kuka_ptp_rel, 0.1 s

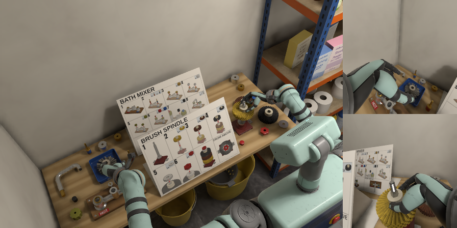R joints 34 29 1 114 82 -90 79, 533 -145 152, 4 79 -61, 100 -6 0, 20, tips 13 16 104, 13 60 105, 5 38 52. L joints 107 118 -100 113 -132 47 -76, 515 503 261, 66 -35 -66, -47 -88 0, 41, tips 13 -2 104, 12 -76 106, 5 -37 62. Torso joints 232. Base. Camera -192 533 1347, 57 -24 -78, -49 -87 -9

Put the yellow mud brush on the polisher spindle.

R: PTP_REL {A1 -1.40, A2 -0.90, A3 -0.25, A4 -0.62, A5 -1.17, A6 1.62, A7 -2.27}
R: GRIP(5.2)
L: GRIP(41.1)
